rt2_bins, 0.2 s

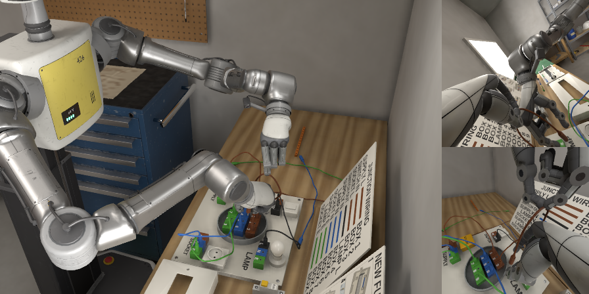R 651 -39 172, -33 29 -90, 79 61 -9, 21, tips 14 25 134, 16 76 135, 7 47 80, -11 43 71. L 698 -35 291, 7 -34 -94, -21 92 -34, 0, tips 19 -46 123, 19 -58 124, 7 -48 67, -11 -46 60. Base. Camera 912 -895 966, -30 77 -56, 94 35 -3

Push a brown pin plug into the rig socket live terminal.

0 127 128 128 128 130 128 203 128 128 128 128 128 128 128 128 128 128 128 128 128 128 128 128 128 128 254 128 128 128 128 128 128 128 128 128 128 128 128 128 128 128
